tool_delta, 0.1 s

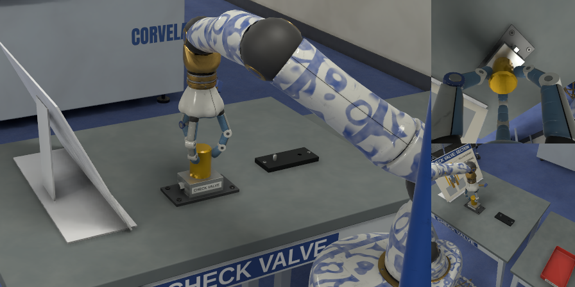R -13 643 1355, 1 100 1, 63 0 -78, 40, tips 0 -28 146, 24 14 147, -24 14 147. Base. Camera 738, 1 42 91, 100 -3 0

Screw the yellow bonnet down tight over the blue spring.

R500501498500500500502t500500499i501501500m499501500 B500500500
